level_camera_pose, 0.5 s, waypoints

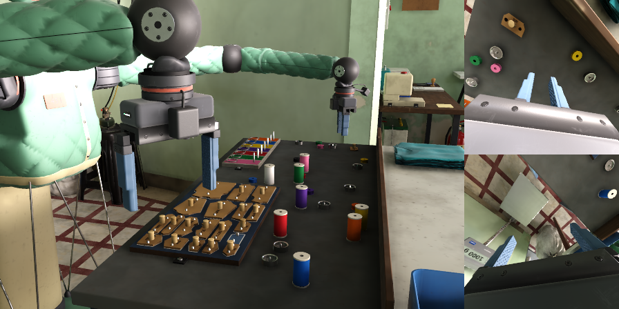R -81 207 578, 0 100 0, 78 0 63, 110. L 379 358 1586, 0 100 0, 14 0 -99, 30. Camera 1250, 0 27 96, 100 1 0
R480552395500600500578500563110 L595589646500600500514500401030

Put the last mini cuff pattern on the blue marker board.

L612594670500600500518500402030
